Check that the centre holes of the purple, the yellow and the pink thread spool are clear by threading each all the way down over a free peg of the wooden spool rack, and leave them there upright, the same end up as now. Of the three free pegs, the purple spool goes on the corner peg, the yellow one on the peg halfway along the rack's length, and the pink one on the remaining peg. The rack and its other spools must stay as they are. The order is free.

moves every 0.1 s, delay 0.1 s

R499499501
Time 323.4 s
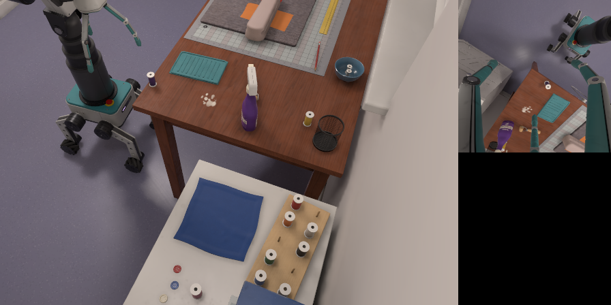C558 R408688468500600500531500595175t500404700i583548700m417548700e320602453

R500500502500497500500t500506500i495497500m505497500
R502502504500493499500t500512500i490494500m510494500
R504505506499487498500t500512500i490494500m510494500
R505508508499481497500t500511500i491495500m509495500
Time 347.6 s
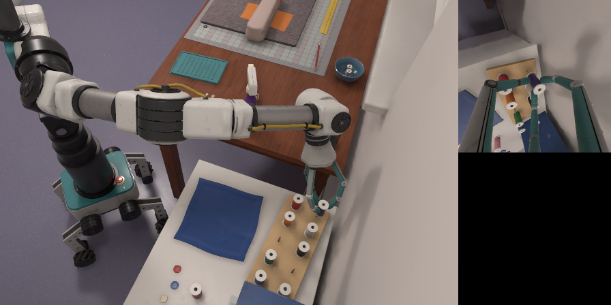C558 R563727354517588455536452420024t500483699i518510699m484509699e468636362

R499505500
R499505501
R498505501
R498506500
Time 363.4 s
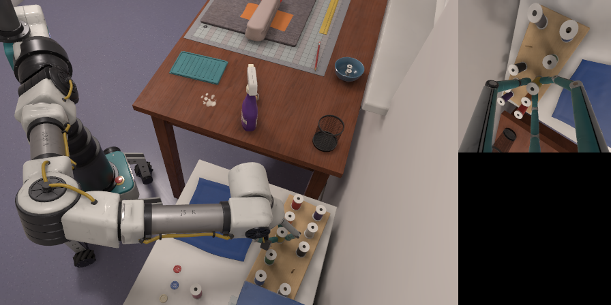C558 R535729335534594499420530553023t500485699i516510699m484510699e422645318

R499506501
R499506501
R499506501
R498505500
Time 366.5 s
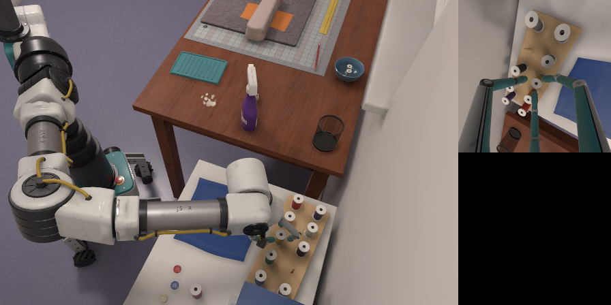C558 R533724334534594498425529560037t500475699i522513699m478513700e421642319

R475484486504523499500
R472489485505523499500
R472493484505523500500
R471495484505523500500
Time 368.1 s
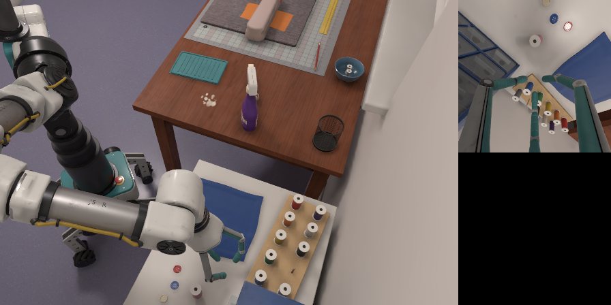C558 R497716312527595485522510597037t500475699i522513699m478513700e392617324

R472497485505523500500
R472498484505523500500
R472500484505523500500
R473502484504523500500
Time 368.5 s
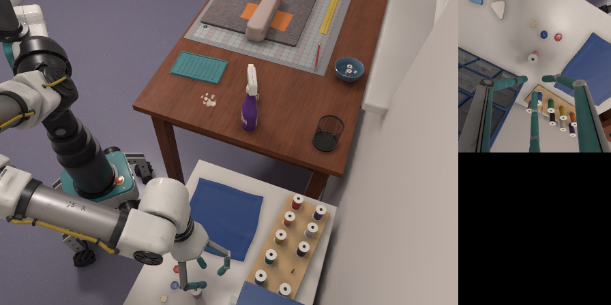C558 R487716306523596483548504588037t500475699i522513699m478513700e387612327

R477507487504519500500
R483511490502514500500
R490511495
hold
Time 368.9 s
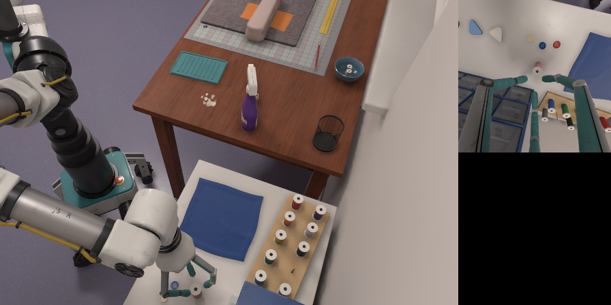C558 R480719302519597483565501576037t500475699i522513699m478513700e385610329

R498501500500501500500
hold
hold
R499499501
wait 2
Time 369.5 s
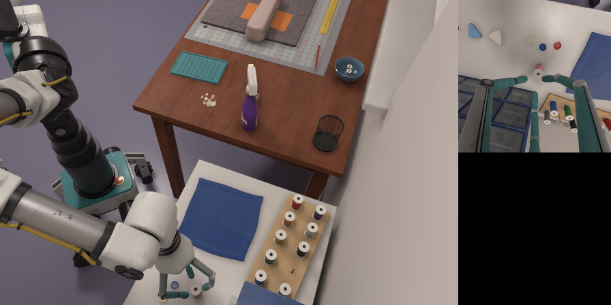C558 R479720301519597483567501575037t500475699i522513699m478513700e385610329

hold
R498511501t500496500i503501500m497501500
R498523502t500495500i504502500m496502500e508514490
R498534503
R499536503
R498531502
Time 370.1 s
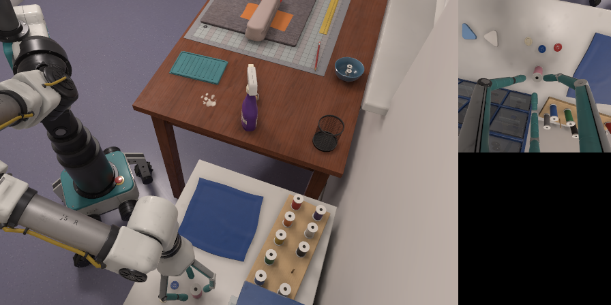C558 R479727301519597483566500575046t500471699i525515699m475514700e387613327

R498523502
R498513501
hold
R499500501500500499500
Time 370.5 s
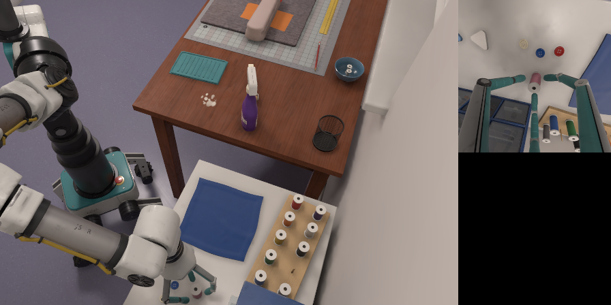C558 R479736302519597483566501575047t500470699i526515699m474515700e391615325

hold
hold
hold
hold
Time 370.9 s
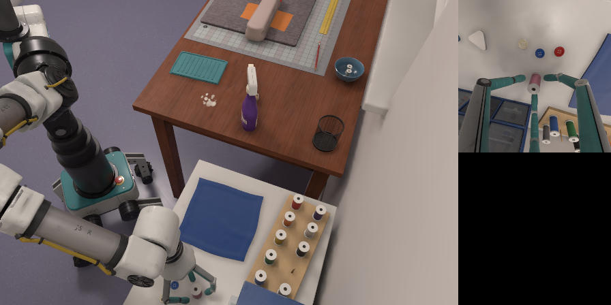C558 R479737302519597483566500575047t500470699i526515699m474515700e391615325

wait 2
Rt500504500i496498500m505497500
hold
Rt500504500i496497500
Rt500504500i496497500m505497500
Rt500504500i496497500m505497500
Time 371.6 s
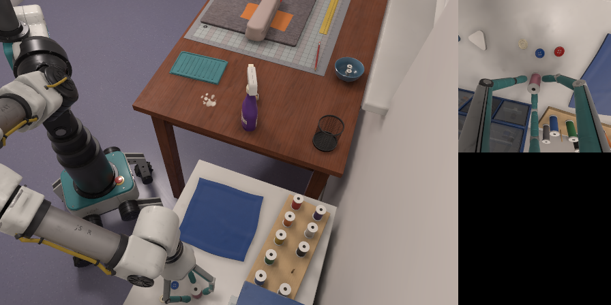C558 R479737302519597483566500575037t500475699i522512699m479512700e390615325

Rt500504500i496498500m505497500
Rt500504500i496498500m505497500
Rt500504500i496498500m505497500
Rt500504500i499500500m501500500
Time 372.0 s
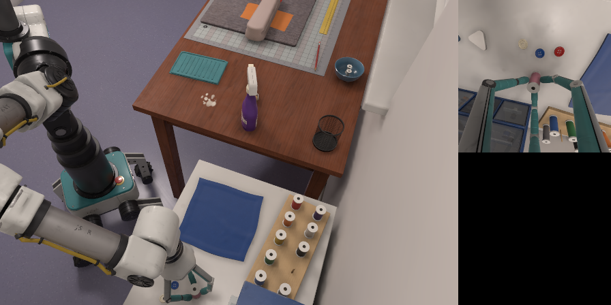C558 R479737302519597483566500575026t500479699i518510700m485509700e390615325

Rt500504499i494497498m507496497
Rt500508497i487493495m513493494
Rt500512496i482489493m519489492
R499492500t500512496m517490493
